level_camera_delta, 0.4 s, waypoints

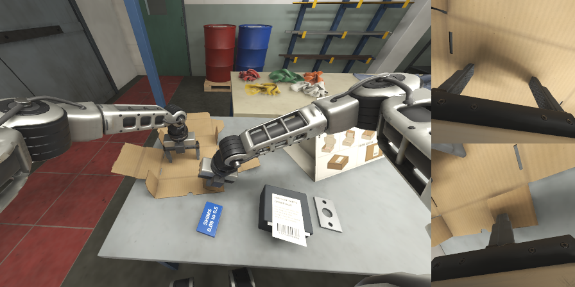R -23 451 271, -31 94 15, 95 32 -1, 0. L -132 462 393, 0 100 0, 99 0 12, 104. Base. Head -8 44. Camera 477, 0 69 72, 100 0 0

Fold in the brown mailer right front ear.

R502454500498505492517 L500508499500499500501 B500500500 E500500
